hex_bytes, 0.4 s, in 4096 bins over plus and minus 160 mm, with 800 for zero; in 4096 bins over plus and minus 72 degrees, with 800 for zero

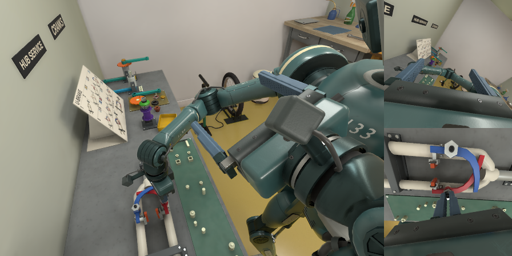R -127 599 379, 0 100 1, -56 -1 83, 8. L 50 161 243, -43 7 90, 82 -38 42, 110. Base. Camera 1518, -3 63 77, 100 5 0

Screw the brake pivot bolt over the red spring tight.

8008008007FC800DA1FFF800800800800800800000800800800
